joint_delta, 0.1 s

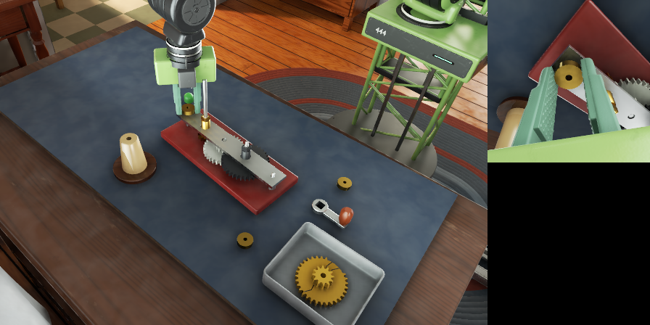R joints 7 44 94 0 41 -62, 906 -109 67, 0 0 -100, -82 57 0, 27. Torso joints 583. Camera 1302 413 606, -51 -46 -73, -71 71 5

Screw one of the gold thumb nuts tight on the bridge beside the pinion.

R501500500504499651495
